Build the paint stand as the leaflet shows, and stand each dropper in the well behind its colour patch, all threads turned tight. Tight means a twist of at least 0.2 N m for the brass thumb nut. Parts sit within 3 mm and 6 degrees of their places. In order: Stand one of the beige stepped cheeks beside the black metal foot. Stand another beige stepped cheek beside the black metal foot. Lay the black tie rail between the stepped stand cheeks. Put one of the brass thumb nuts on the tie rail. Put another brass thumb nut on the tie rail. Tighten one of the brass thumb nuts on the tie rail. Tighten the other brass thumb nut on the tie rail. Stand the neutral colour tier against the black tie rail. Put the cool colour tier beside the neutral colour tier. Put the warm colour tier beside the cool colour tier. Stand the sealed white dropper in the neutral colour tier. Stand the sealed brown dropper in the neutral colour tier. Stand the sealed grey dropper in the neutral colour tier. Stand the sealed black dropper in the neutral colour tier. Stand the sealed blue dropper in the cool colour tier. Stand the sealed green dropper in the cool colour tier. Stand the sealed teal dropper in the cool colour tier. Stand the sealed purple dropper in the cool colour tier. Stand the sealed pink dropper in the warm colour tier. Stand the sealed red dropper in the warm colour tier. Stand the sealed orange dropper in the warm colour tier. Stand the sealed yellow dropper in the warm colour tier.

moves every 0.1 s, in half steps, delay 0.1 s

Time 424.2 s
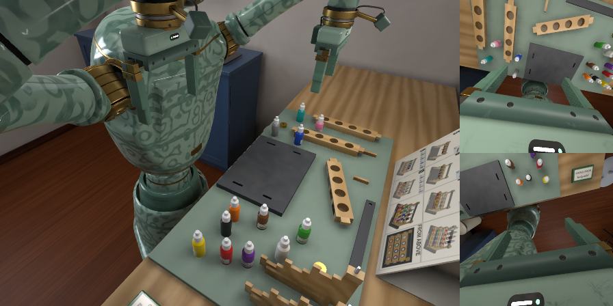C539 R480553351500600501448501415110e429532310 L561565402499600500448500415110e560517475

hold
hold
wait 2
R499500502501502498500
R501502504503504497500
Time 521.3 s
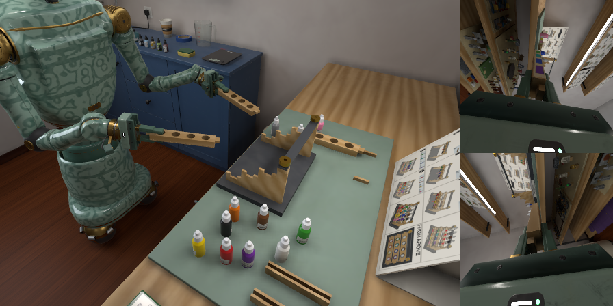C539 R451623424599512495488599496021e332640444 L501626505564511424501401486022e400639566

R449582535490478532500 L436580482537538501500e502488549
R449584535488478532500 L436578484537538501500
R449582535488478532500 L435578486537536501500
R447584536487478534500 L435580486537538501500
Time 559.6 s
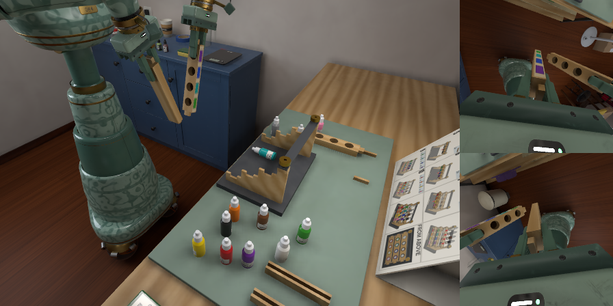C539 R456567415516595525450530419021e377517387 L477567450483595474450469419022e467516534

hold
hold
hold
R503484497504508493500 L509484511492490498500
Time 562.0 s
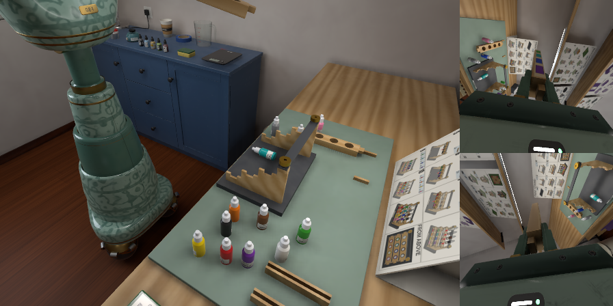C539 R473511394595530490470595501021e358531392 L529515494575530442523405481022e448523581

hold
L500498500
hold
R497498501
hold
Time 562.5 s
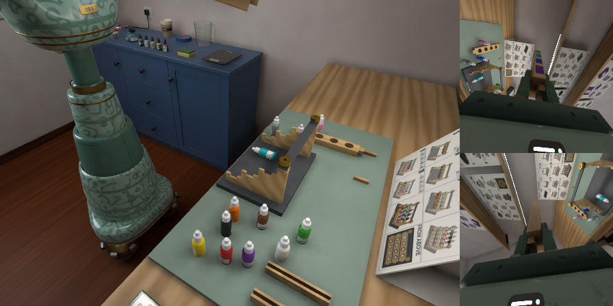C539 R473510393596527488473596503021e359532393 L530514495578528444523404484022e447525580

hold
L497498501
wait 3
R500500500 L500500500
R500506500e503514509 L500504500e496514492
R500514500e505526516 L498512499e493530487
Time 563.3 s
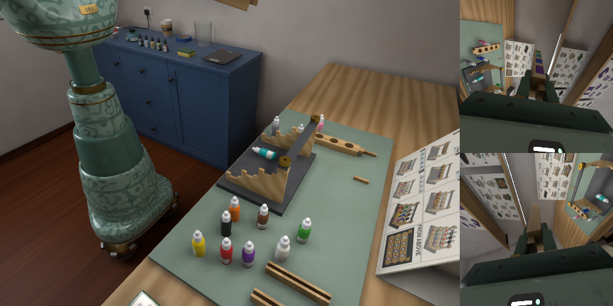C539 R473510393596527488473596503021e359532393 L530514495578528444523404484022e447525580

R498522499e507536517 L498522499e493540487
R499528502e506540514 L500528500e493544487
R499536502e507546513 L500536500e493550487
R500542500e504552514 L497542501e493556489
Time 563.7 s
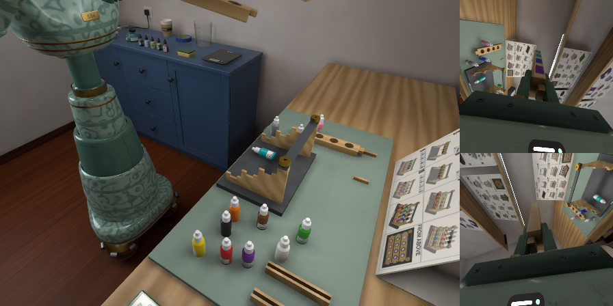C539 R473516393595527488473596503021e360539396 L530520495578528443523404484022e446532578

R498548499e504556514 L497550501e491560489
R498554499e502556515 L500556500e489560488
R498548499e503554511 L500550500e493556489
R500544500e505552510 L500544500e497552491
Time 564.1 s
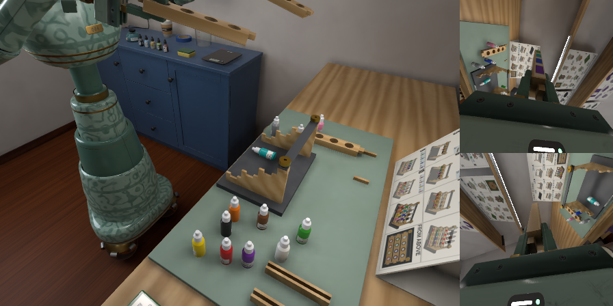C539 R473527393595527488473596503021e360550399 L530531495578528444523404484022e444544575

R500542500e506550506 L500542500e498552493
R500544500e505550506 L500542500e498552493
R498542499e505550506 L498542499e498550493
R497544501e504550508 L498544499e498550493
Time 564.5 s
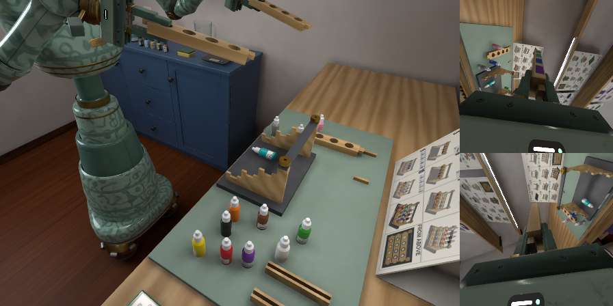C539 R474536393595527488473596503021e361561401 L530540495578528444523404484022e443555574

R499542502e506548506 L498542499e499550496
R500542500e507548504 L500540500e500548494
R500544500e505548506 L500544500e498550493
R498544499e505550506 L500544500e497550495
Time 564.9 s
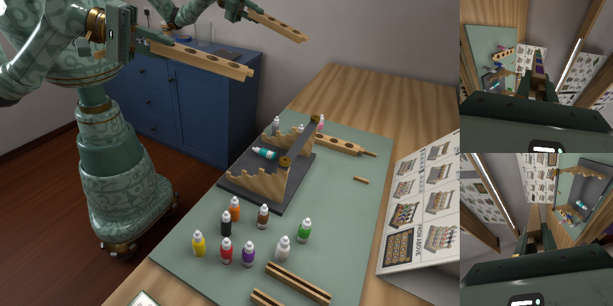C539 R474546393595527488473596503021e362571402 L530550495578528444523404484022e443565573

R498538499e507548504 L497540501e499548496
R500542500e507550504 L497542501e499550496
R500544500e507550504 L500544500e500550494
R499544502e505550506 L500544500e500550494
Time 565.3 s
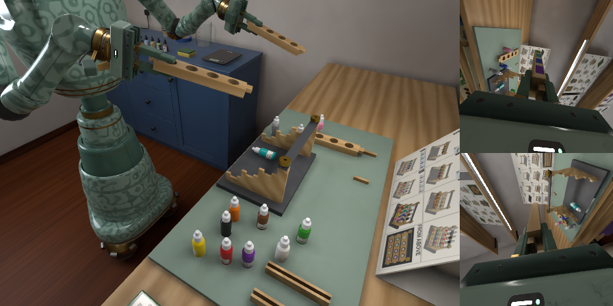C539 R474555393595527488473596503021e363582403 L530559495578528444523404484022e443576572

R497542501e505548504 L498542499e500548494
R498544499e505550504 L498544499e499548496
R498542499500500500500e507548504 L500540500e502548494
R500542500e507548504 L500542500e500548494
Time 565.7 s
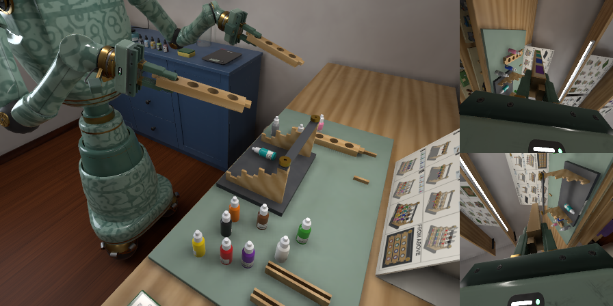C539 R474564393595527488473596503021e364592404 L530568495578528444523404484022e443586571

R500540500e508548502 L498540499e502548494
R500544500e507550504 L498544499e499548496
R499544502e506550506 L500544500e499548496
R499542502e506550506 L499544502e499548496
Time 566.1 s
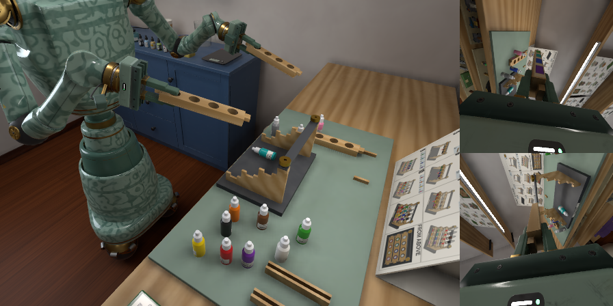C539 R474574393595528488472596503021e365602404 L530578495578528444523404484022e443596570

R498538499e508548502 L499538502e502548494
R498542499e507550504 L498542499e500550494
R498542499e506552506 L498542499e502550494
R500542500e508552507 L498542499e502550494
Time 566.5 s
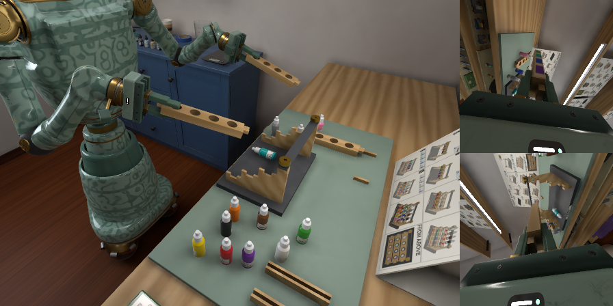C539 R474583393595528488472596503021e366613405 L530587495578528444523404484022e443606569

R499542502e508552507 L500542500e500550494
R499542502e508550509 L500542500e500550494
R497538501e510550507 L497538501e502548494
R498530499e515548505 L497530501e506546495
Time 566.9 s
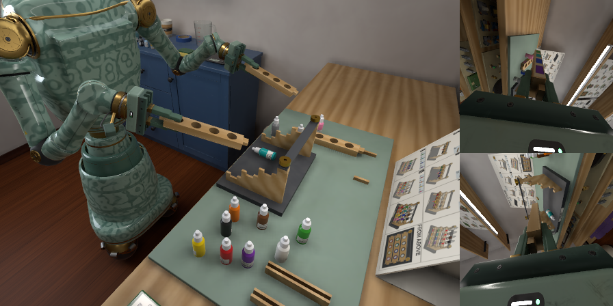C539 R474592393595528488472596503021e368624407 L530596495578528444523404484022e443616568

R498520499e515540505 L500522500e508538494
R497514501e510526507 L498514499e502526494
Re505514510 Le498514493
hold
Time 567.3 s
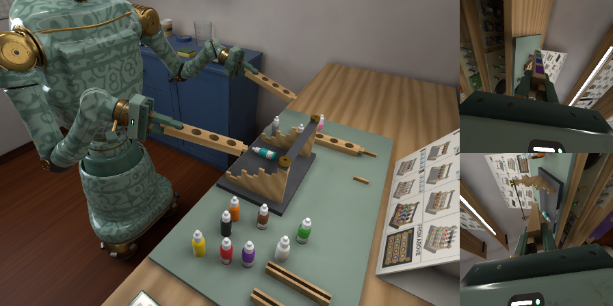C539 R473596393595528488473596503021e371632408 L530600495578528444523404484022e444624567

hold
R500500500
hold
hold
R515506498500500494500 L513504492497500495500
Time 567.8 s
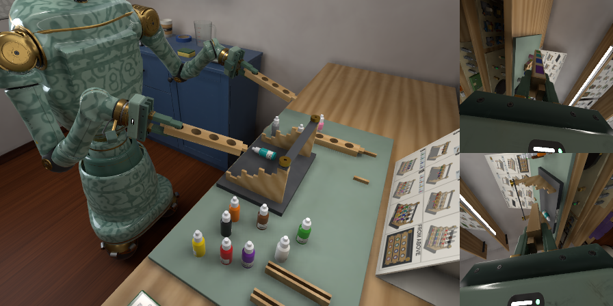C539 R473596393595528488473596503021e371633409 L530600495578528444523404484022e444625567

R533512496499500489500 L529512482495500490500
R550526493498500485500 L542526471490500486500
R561538492498500480500 L551538465488500484500
R567550494496500478500 L556550461488500484500
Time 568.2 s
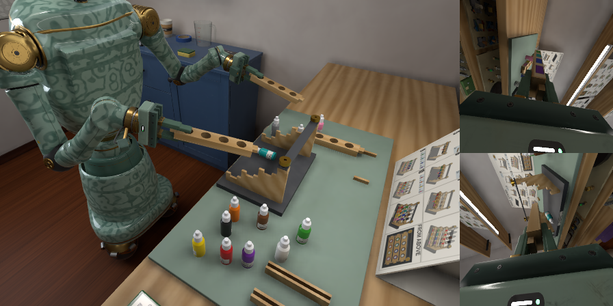C539 R481600392597520488480598502021e372633410 L537604491579520442516402489022e444627562

R567556494496500478500 L559556460488498484500
R563560492498500480500 L556558463488498484500
R553556491498500485500 L546556468490500486500
R537546497499500489500 L531548480493500489500
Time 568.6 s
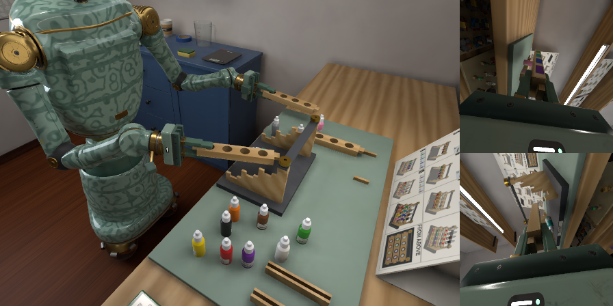C539 R495611390599505488495600500021e373633412 L549616482581505442504400497022e445630553

R520538498500500494500 L518538489
R506526500 L506526495499500497500
R500518500 L501516498
L499508502
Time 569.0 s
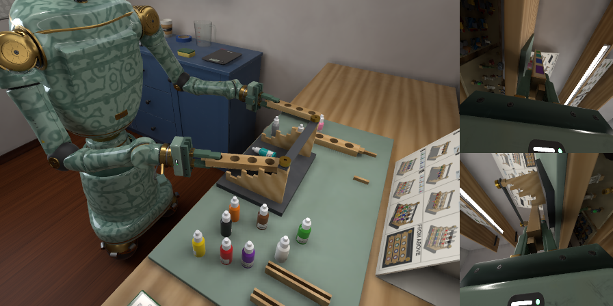C539 R499619390599501488499600500021e375632410 L552623480581501442501400499022e447630551

hold
R500498500 L498500499
hold
hold
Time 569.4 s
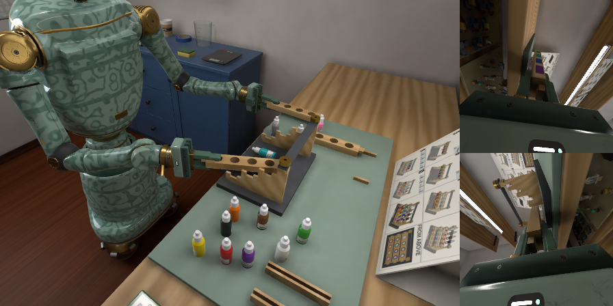C539 R499619390599501488499600500021e375632410 L552624480581501442501400499022e447630551

R497504501499500497500 L499504502
R497510501 L499510502
R497512501 L499512502
R497510501 L498510499
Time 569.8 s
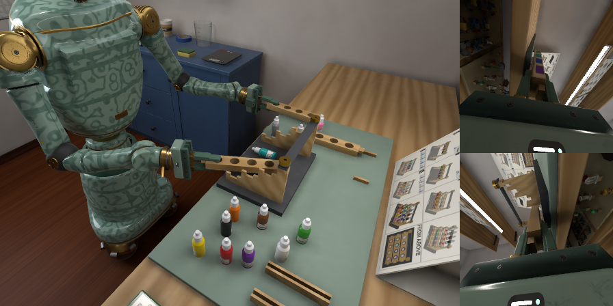C539 R499621390599500488499600499021e374632410 L552626480581501442501400499022e447630551

R497506501 L498508499
R499504502500500500519 L498504499500500500519
R500502500
hold
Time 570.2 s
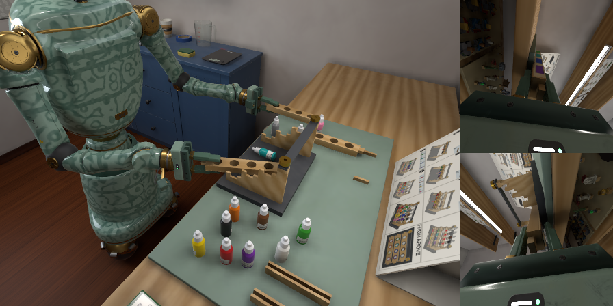C539 R499622390599501488499600499040e374632410 L552627480582501442501400499038e447630551

hold
R496498501 L497498501
R485500502 L489500509
R472500504 L476500518
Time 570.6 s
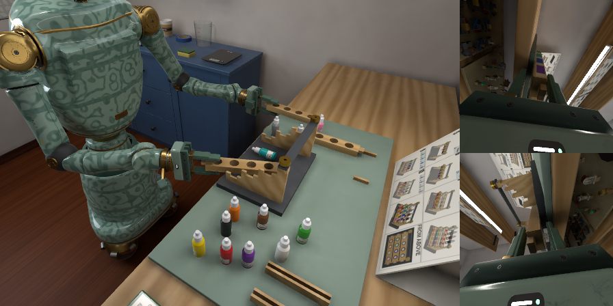C539 R499622390599501488499600499040e374633410 L552627480582501442501400499041e447630551

R454498507 L460498527
R441498509 L449496535
R434498509 L447498536
R438496510497498501500 L450498533500502500500
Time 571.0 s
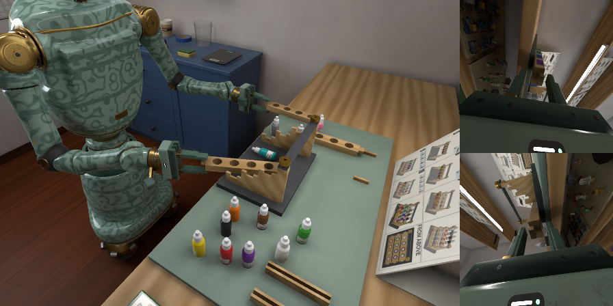C539 R490623391599501488499600499040e365635411 L545627485582501442501400499041e439631556

R453492515489490507500 L457492518510508501500
R468482522479478512500e463476417 L460482500522516505500
R475472528469466520500e473448366 L458472487534524506500e536452574
R473466532463456526500e483418340 L452466481541530509500e560432584
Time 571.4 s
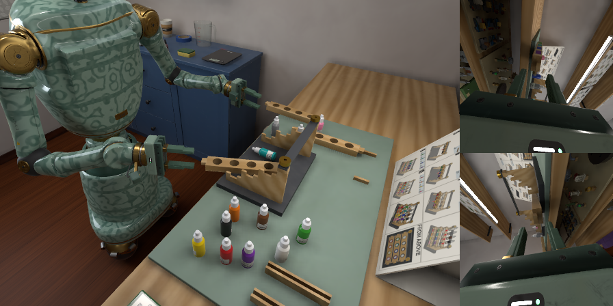C539 R479620395600506498493599489040e355633405 L534625489577509437503401489041e435628566

R471466533458452529500 L452462479545532510500e580414579
R470468528457450531500 L453462477547534510500
R474468523456452533500 L457464476547534510500
R476468518456452533500 L461464477547534510500
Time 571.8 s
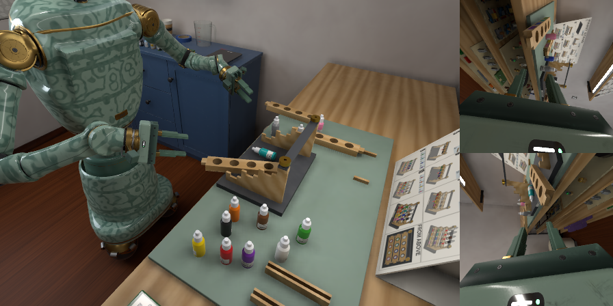C539 R474613401592530524483589457040e353614374 L524617485559536428503410457041e449612582

R477466514454450532500 L464462480549534511500
R478464510455450530500 L468462482549532511500
R483464507457450531500 L472462481549532511500
R486464506457450531500 L474460477547534510500
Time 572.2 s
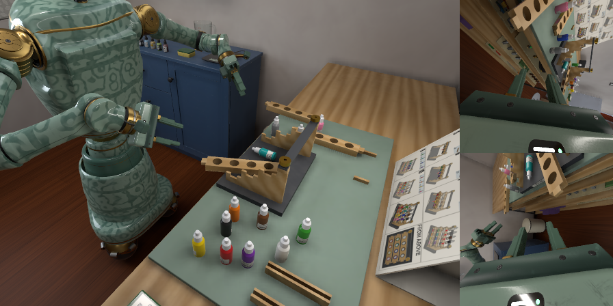C539 R470606404572558539486566426040e362592359 L517609480539563433495429430041e468592584

R489462503457452531500 L476458476546534512500
R487460500455452530500 L476456476547534510500
R482458503454452532500 L473454479547534510500
R477460506454452532500 L467454484547534510500
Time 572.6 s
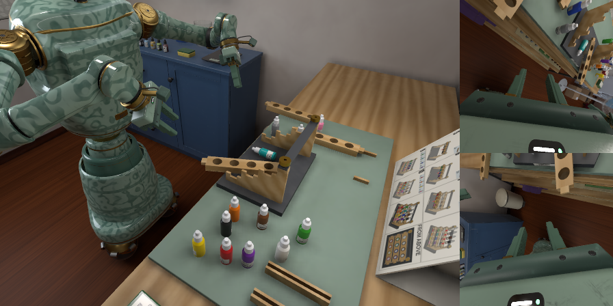C539 R467598405543582537504539408040e378577357 L512601474519585451480455413041e484584568

R474458504455452530500 L462452486547534510500
R474458502457452531500 L464454487547532510500
R476458503459456529500 L466456487543530509500
R480460502463460526500 L472460489539526508500
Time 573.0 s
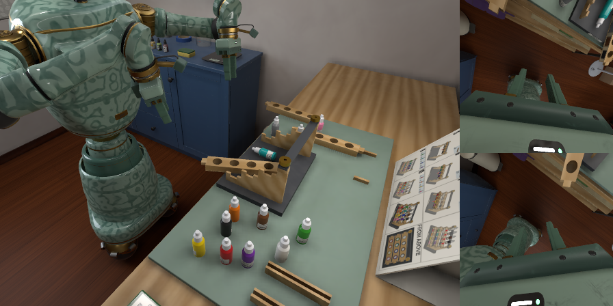C539 R462590406514597519531514406040e392560361 L504592471504598480460483410041e494570551

R485470502471470518500 L477470493529520507500
R489478501481480513500 L485478495519514506500e503446470
R494488500489490507500 L492488498510508503500
hold
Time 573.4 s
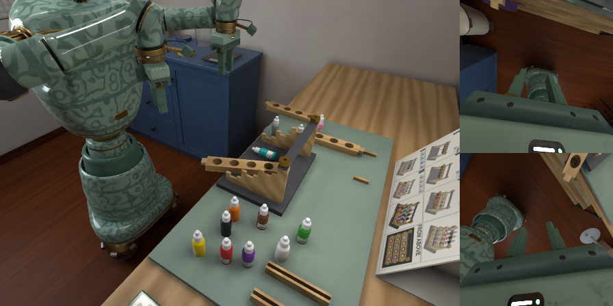C539 R459585406499600502548502412040e399547366 L500586470498600499448498414041e496556540

hold
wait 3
R497500501
R496500501
hold
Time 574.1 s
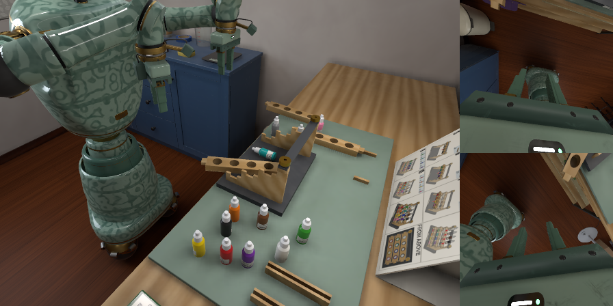C539 R459584406499600501548502412040e400546367 L500586470498600499448498415041e496554540

hold
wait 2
B501500500
B502500500
B504500500
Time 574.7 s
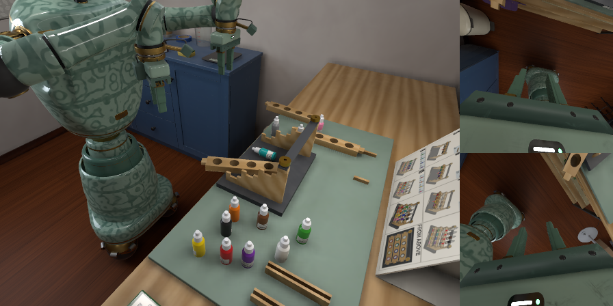C539 R459585406499600501548502412040e400546367 L500586470498600499448498415041e497554539

B505500500
B507500500
B508500500
B509500500
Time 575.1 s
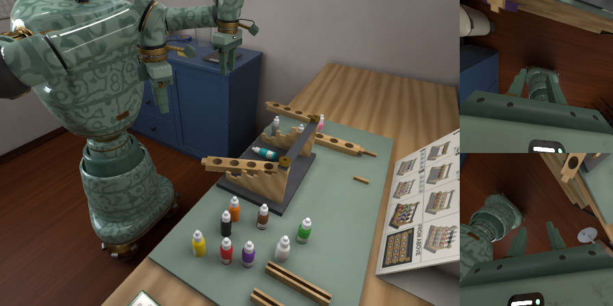C539 R460585405499600501548502412040e402546365 L502586469498600499448498415041e498554538

B510500500
B512500500
B513500500
B514500500
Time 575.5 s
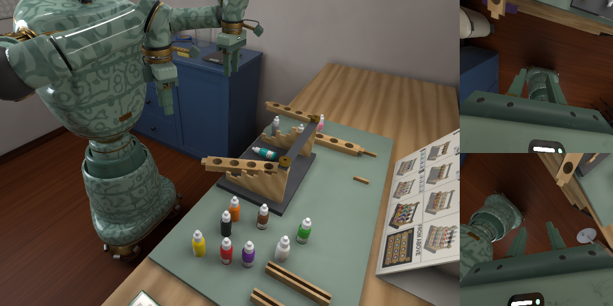C539 R464585403499600501548502412040e405546363 L506586467498600499448498415041e502554536

B515500500
B516500500
B517500500
B518500500
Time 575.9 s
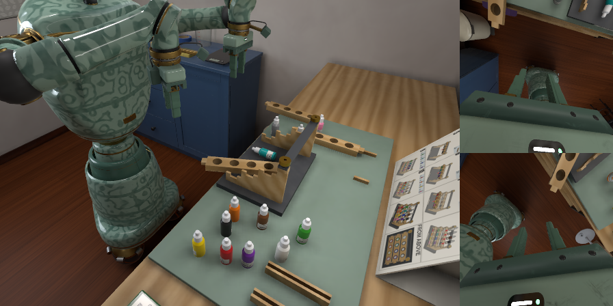C539 R469585399499600501548502412040e411546360 L511586463498600499448498415041e507554533

B519500500
B520500500
B521500500
B521500500
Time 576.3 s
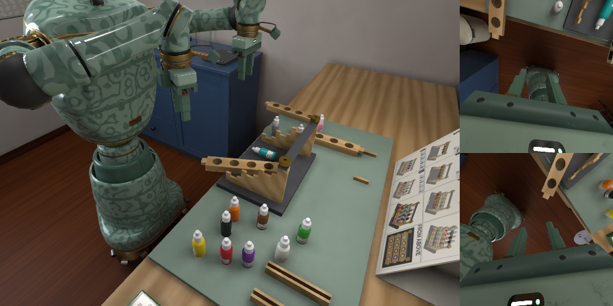C539 R476585395499600501548502412040e417546356 L518586459498600499448498415041e514554529

B522500500
L497498501 B523500499
B523500499
B523500500
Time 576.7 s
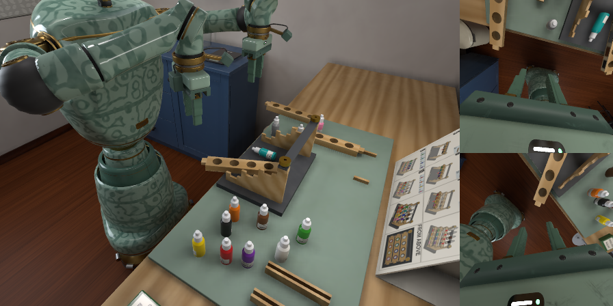C539 R484584390499600501548502412040e425546351 L526586454498600499448498415041e522554524

L497498501 B524500500
B524500500
B524500500
B524500500
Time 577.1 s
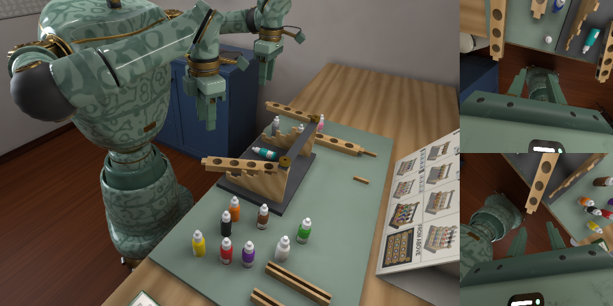C539 R492585385499600501548502412040e433546346 L534586449498600499448498415041e530554519

B525500500
B525500500
B525500500
B524500500
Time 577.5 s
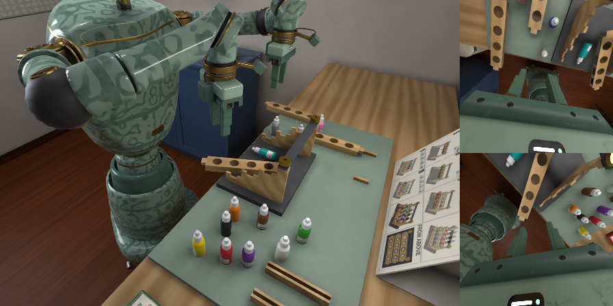C539 R501585380499600501548502412040e442546340 L543586443498600499448498415041e539554513

B524500500
B523500500
B523500500
B523500500
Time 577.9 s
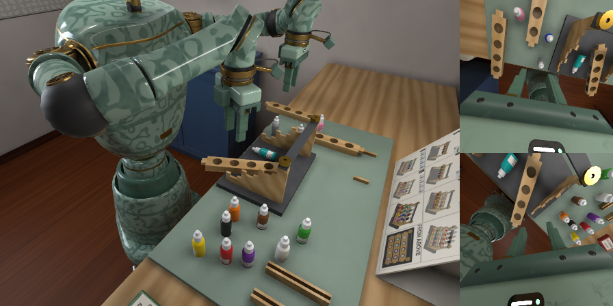C539 R509585374499600501548502412040e451546335 L551586438498600499448498415041e547554508

B522500500
B521500500
B520500500
B520500500
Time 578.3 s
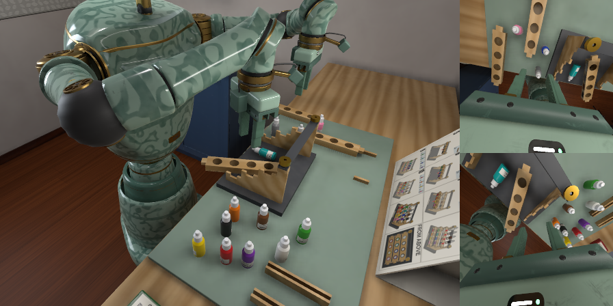C539 R517585370499600501548502412040e458546330 L559586433498600499448498415041e555554503

B519500500
B518500500
B517500500
B516500500
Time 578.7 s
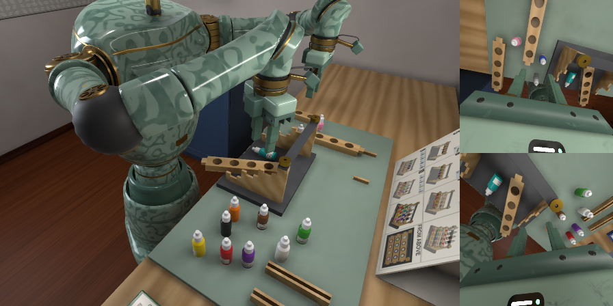C539 R524585365499600501548502412040e465546326 L566586429498600499448498415041e562554499

B515500499
B514500499
B513500500
B512500500
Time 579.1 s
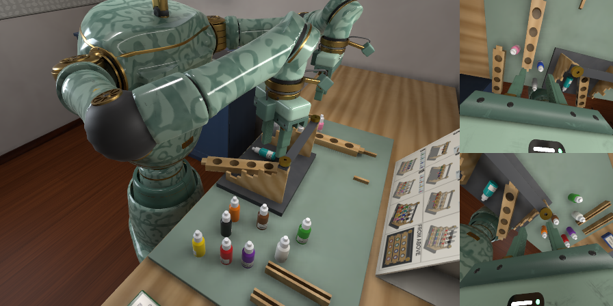C539 R529585362499600501548502412040e470546323 L571586425498600499448498415041e568554495

B511500500
B509500500
B508500500
B507500500
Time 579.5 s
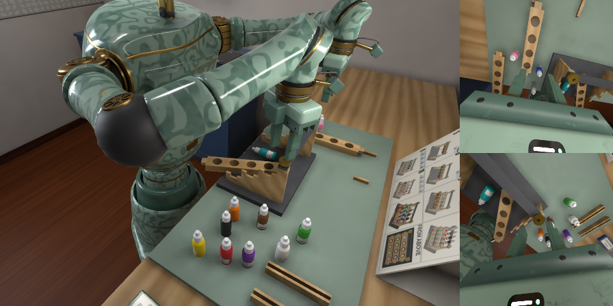C539 R533585359499600501548502412040e474546320 L575586423498600499448498415041e572554493

B505500500
B504500500
hold
hold
